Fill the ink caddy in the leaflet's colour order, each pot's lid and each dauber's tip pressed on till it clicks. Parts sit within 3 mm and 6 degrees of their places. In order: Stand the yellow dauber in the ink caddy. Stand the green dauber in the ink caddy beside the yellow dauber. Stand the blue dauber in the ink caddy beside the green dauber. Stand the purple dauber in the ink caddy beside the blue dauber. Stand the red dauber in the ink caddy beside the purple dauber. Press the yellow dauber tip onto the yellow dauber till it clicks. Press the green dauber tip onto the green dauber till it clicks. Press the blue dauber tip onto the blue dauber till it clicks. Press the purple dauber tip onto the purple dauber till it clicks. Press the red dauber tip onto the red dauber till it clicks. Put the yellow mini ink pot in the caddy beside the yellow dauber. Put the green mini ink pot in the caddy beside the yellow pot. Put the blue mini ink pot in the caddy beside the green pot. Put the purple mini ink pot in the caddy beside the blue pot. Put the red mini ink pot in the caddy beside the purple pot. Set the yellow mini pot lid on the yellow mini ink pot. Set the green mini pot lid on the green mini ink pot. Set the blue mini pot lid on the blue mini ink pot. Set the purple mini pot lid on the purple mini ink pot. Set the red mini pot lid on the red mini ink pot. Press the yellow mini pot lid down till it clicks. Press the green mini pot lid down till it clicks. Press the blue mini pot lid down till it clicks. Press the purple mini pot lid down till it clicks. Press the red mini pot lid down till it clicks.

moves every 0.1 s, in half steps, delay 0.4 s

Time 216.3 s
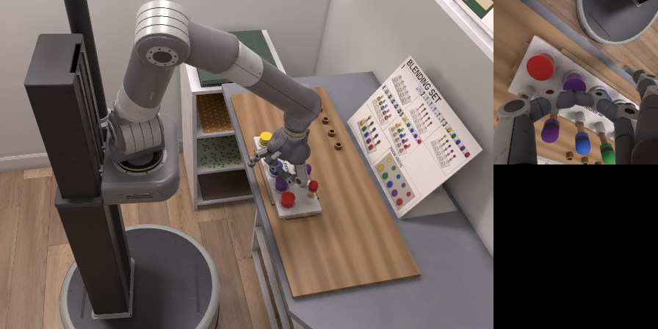C547 R542758483496600503429495570000t500489655i530595676m500505658r470595676e468632455

R505526481t500498500i500494502m500499499r500491503
R501526497t500496501i500502498m500502500r500503499
R499522503i500513494m500502500r500515494
R500518500i500519491r500521491
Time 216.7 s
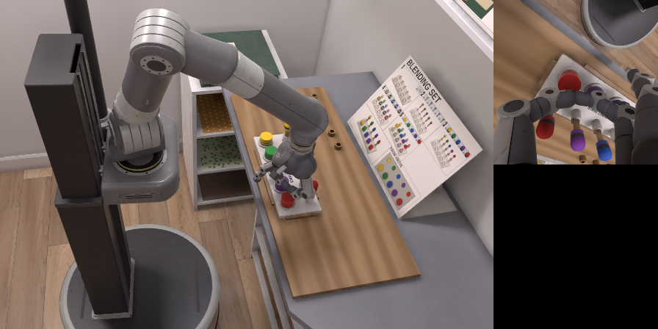C547 R545758469496600504429495570000t500488656i530587680m500505659r470586680e467633451

R500524500t500506498i500520491m500489494r500521491
R498524501t500513494i500511494m500478486r500512494
R498524501t500517492i500501499m500473482r500501499
R496514501i500494503r500496502
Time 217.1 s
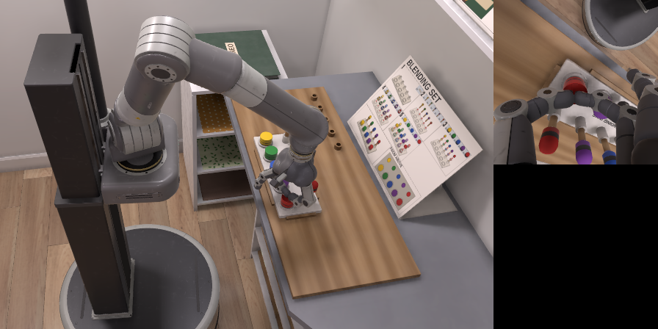C547 R545762468497600503429495570000t500486654i530591678m500507657r470590678e470635448

R496500501i500493504m500474484r500493504
R496486501t500516493i500494503r500494503
R496472501t500500505i500525483m500503504r500524484
R499472503t500501504m500502503
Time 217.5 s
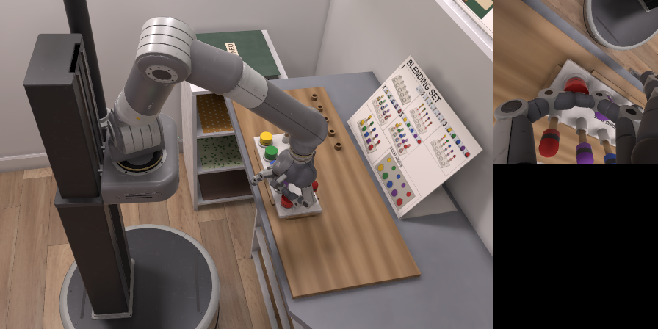C547 R546763468497600503429496570000t500489652i530603672m500505655r470603672e471635447

hold
R502498499t500505497i500506495m500489494r500506495
Rt500512491i500494505m500477484r500494505
Rt500518486m500469475
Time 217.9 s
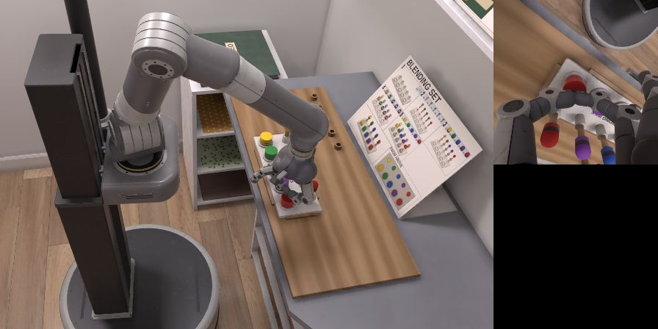C547 R545759468496600503429495570000t500488656i530609668m500506660r470609669e468634449

R500490500t500513493i500495504m500476484r500495504
R500476500t500490511i500502499m500504507r500502499e484494504
R500456500t500461519i500507495m500540518r500507494
R497438499t500454517i500507494m500552517r500507494
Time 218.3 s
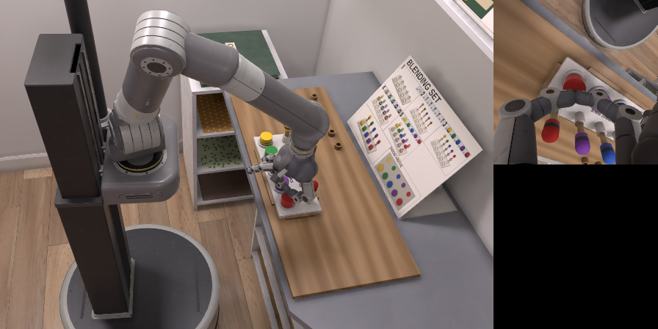C547 R545758468496600503429495570000t500489657i530620661m500506660r470620661e468634450

R492422501500504500500t500459511m500545511
R483412505500506500500t500477503
R477424507500506500500m500507500r500501499
R477452507500506500500
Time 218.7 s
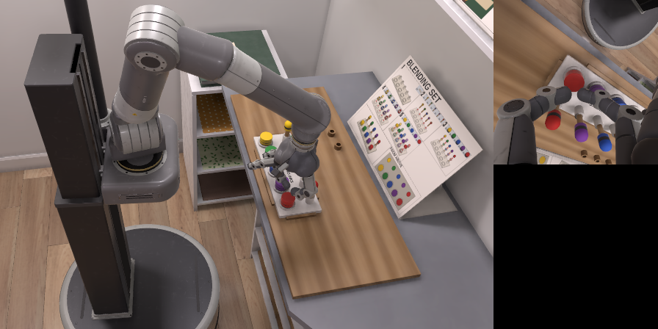C547 R545751468496600503429495570026t500473670i530621660m500523673r470621660e465632452

R479470506501506502500
R481478506501506502500e493492606
R481478506501506502500t500501500m500499500e494500610
R481476507500506500500e490504584
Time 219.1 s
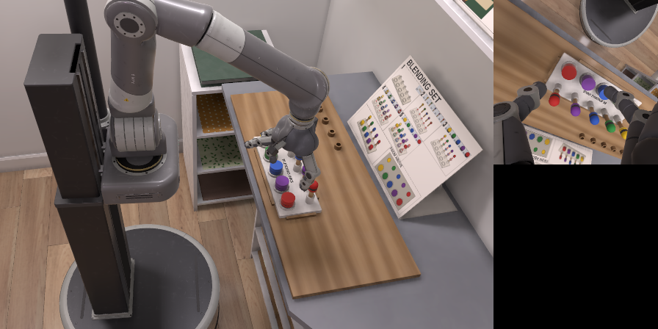C547 R541734469498600503432496573092t500441677i530625657m500556678r470624657e454626467

R479476506500506500500e483504554
R469480508500508500500e473502541
R461484509500512500500e464504540
R459484512498512501500e462506539
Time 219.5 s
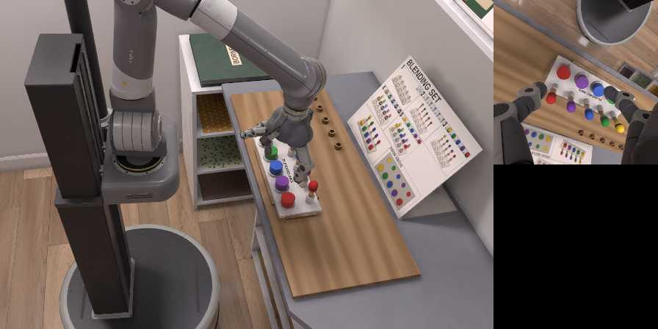C547 R537729470497600504435495576091t500442676i530625657m500556678r470624657e451624491

R465494510498510501500e470506527
R477508507501508502500e481504512
R488512503e494502502
Re499500498
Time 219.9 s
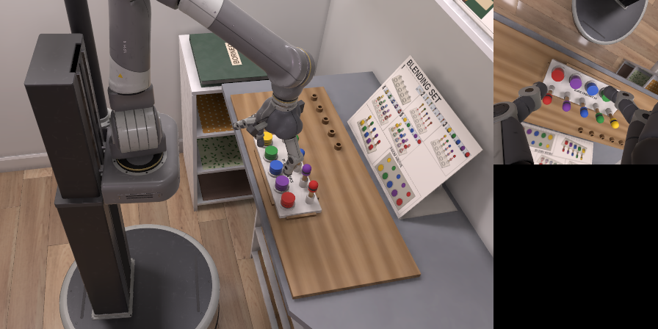C547 R530725472498600503441496580090t500442676i530625657m500556678r470624657e445625503

hold
hold
hold
hold
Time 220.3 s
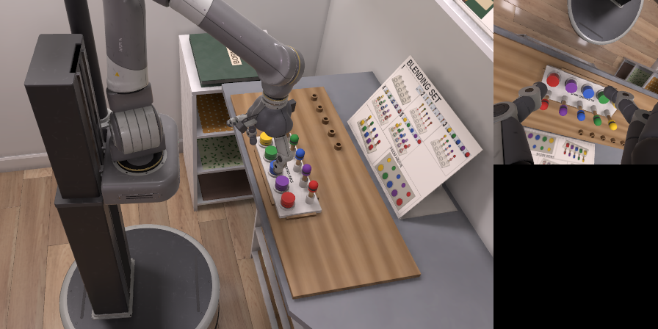C547 R526726474498600504445496583090t500442676i530625657m500556678r470624657e440626507

hold
hold
hold
hold
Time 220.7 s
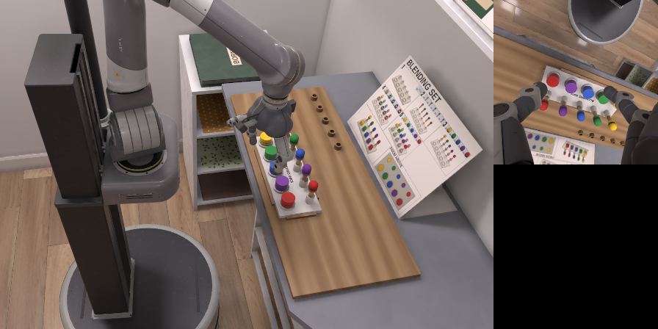C547 R526726474498600504444496583090t500442676i530625657m500556678r470624657e440626507

hold
hold
hold
hold
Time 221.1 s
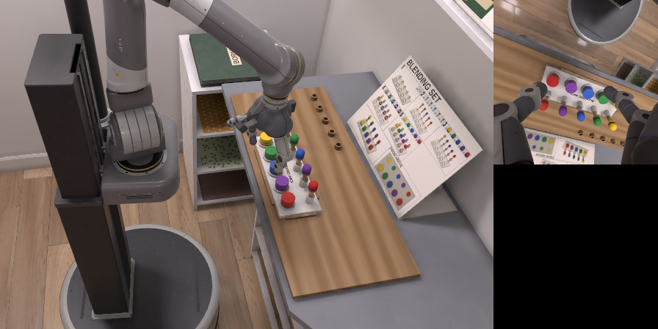C547 R526726474498600504444496583090t500442676i530625657m500556678r470624657e440626506

done
